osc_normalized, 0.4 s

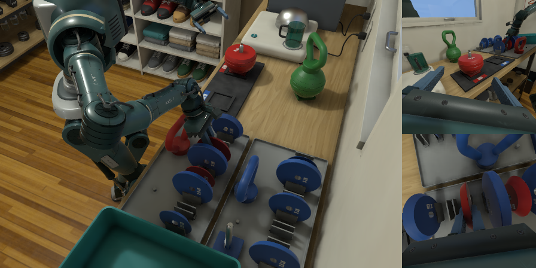R 379 -383 926, 33 -23 -92, -57 -82 0, 14. L 533 269 973, 34 -94 -9, -89 -29 -35, 110. Base. Camera 214 -1071 1712, 13 68 -72, 98 -19 0

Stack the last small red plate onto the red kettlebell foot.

[-0.002, -0.002, 0.067, 0.000, 0.000, 0.000, 1.00, 0.000, 0.000, 0.000, 0.000, 0.000, 0.000, -1.00, 0.000, 0.000, 0.000]
